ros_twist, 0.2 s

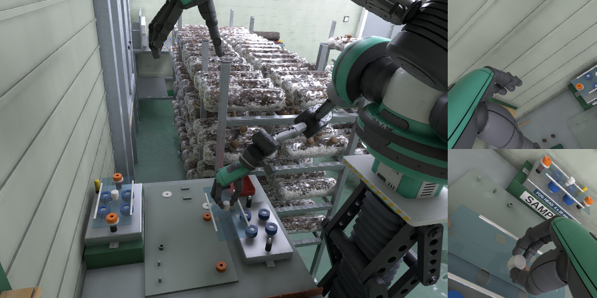R 400 -171 130, 1 1 -100, 100 -1 1, 13, tips 15 32 124, 24 61 126, 6 60 125, -10 42 56, -22 42 51. L 533 -50 606, 0 0 -100, -100 0 0, 96, tips 15 12 123, 21 -106 124, 4 -106 125, -13 -107 122, -28 -104 102. Base. Camera 603 526 720, -22 -85 -48, -97 22 6

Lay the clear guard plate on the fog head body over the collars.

right_twist: {linear: {x: -0.218, y: 0.023, z: 0.025}, angular: {x: 0.00, y: 0.00, z: 0.00}}
right_gripper: {position: 0.000}
right_thumb: {thumb_x: 0.000, thumb_y: 0.000, thumb_z: 0.000}
right_index: {index_x: 0.000, index_y: 0.000, index_z: 0.000}
right_middle: {middle_x: 0.000, middle_y: 0.000, middle_z: 0.000}
right_ring: {ring_x: 0.002, ring_y: 0.008, ring_z: -0.003}
right_little: {little_x: 0.000, little_y: 0.000, little_z: 0.000}
left_twist: {linear: {x: 0.000, y: 0.000, z: 0.000}, angular: {x: 0.00, y: 0.00, z: 0.00}}
left_gripper: {position: 0.096}
left_thumb: {thumb_x: 0.000, thumb_y: 0.000, thumb_z: 0.000}
left_index: {index_x: 0.000, index_y: 0.000, index_z: 0.000}
left_middle: {middle_x: 0.000, middle_y: 0.000, middle_z: 0.000}
left_ring: {ring_x: 0.000, ring_y: 0.000, ring_z: 0.000}
left_little: {little_x: 0.000, little_y: 0.000, little_z: 0.000}
cmd_vel: {linear: {x: 0.000, y: 0.000}, angular: {z: 0.00}}
